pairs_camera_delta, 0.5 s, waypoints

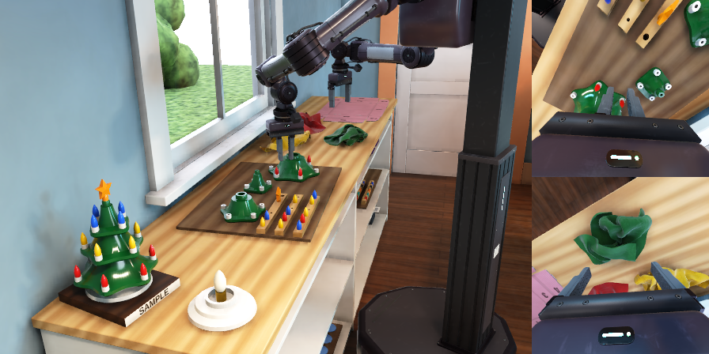R 306 -312 2106, 4 94 35, -64 30 -71, 110. L 63 -66 1620, 4 93 36, -96 14 -25, 24. Base. Camera 626, -4 -94 -35

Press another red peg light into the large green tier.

R: position x=+0 y=+0 z=+0 | L: position x=-9 y=+86 z=-174 rotation rx=-0.6 ry=-11.7 rz=-4.5 | base forward=+0 left=+0 turn_left=+0.0
